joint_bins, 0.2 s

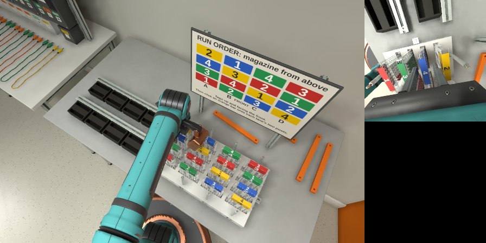R joints -20 -21 120 0 81 106, 419 131 127, 0 1 -100, 100 7 0, 36. Base. Camera 154 -116 905, 37 31 -88, 59 -81 -3

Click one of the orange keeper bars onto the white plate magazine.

130 127 122 128 134 124 84 128 128 128
